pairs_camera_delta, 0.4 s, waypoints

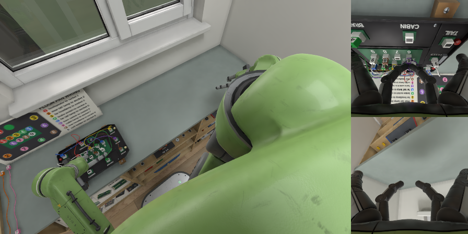R 322 -185 771, -7 -1 100, -99 12 -7, 126, tips 18 -98 131, 18 104 128, -18 21 146, -18 -22 147. L -424 213 653, -29 10 95, -81 51 -29, 126, tips 18 98 131, 18 -104 128, -18 -9 148, -18 6 147. Base. Camera 729, 0 -49 -87

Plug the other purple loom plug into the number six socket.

R: position x=-1 y=-1 z=+1 rotation rx=-0.1 ry=+0.0 rz=+0.0 thumb thumb_x=+0 thumb_y=+0 thumb_z=+0 index index_x=+0 index_y=+0 index_z=+0 middle middle_x=+0 middle_y=+0 middle_z=+1 ring ring_x=+0 ring_y=+0 ring_z=+0 | L: position x=-1 y=+0 z=-1 rotation rx=-0.8 ry=+0.8 rz=-0.2 thumb thumb_x=+0 thumb_y=+0 thumb_z=+0 index index_x=+0 index_y=+0 index_z=+0 middle middle_x=+0 middle_y=+5 middle_z=-3 ring ring_x=+0 ring_y=+1 ring_z=-2 | base forward=+0 left=+0 turn_left=+0.0
